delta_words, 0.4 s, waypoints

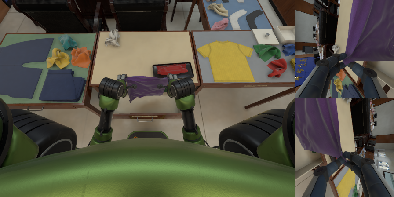R 130 604 363, 0 53 85, 9 -85 53, 0, tips 0 -5 146, 12 4 147, -12 3 147. L -138 604 362, -1 53 85, 9 85 -52, 0, tips 0 6 146, 12 -4 148, -12 -1 147. Base. Head 0 69. Camera 1638, 0 93 36, 100 0 0

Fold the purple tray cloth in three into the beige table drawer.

R down 40 near 25 tipnear 7t500515492i500487494m500489495 L down 41 near 25 tipnear 7t500486493i500513494m500511494 B500500500
